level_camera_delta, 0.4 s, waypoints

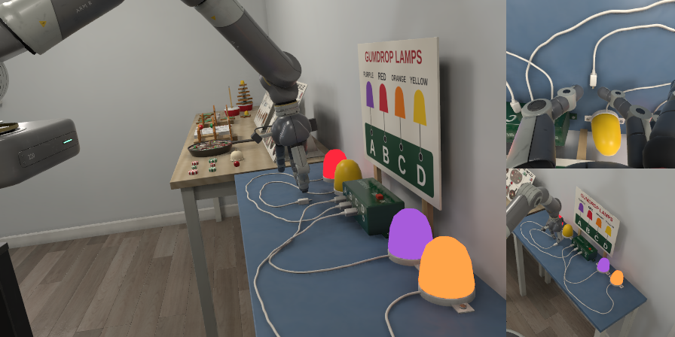R 83 334 1088, 9 100 -2, -10 2 99, 23, tips 0 -24 176, 30 125 157, 0 22 178, -30 123 159. Camera 400, -3 25 97, 99 12 0

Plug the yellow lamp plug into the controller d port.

R498546506499498500501t500500500i500500500m500500500r500502498
